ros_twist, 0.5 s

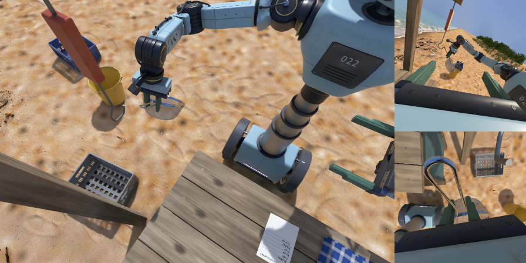R 467 -480 190, 24 -1 -97, 29 -95 9, 26. L 418 41 401, -3 -100 -7, -97 1 22, 110. Camera 730 -135 782, -39 -24 -89, -53 85 1

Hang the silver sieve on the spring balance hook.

right_twist: {linear: {x: -0.010, y: -0.077, z: 0.004}, angular: {x: 0.09, y: 0.24, z: -0.54}}
right_gripper: {position: 0.000}
left_twist: {linear: {x: 0.000, y: 0.000, z: 0.000}, angular: {x: 0.00, y: 0.00, z: 0.00}}
left_gripper: {position: 0.110}
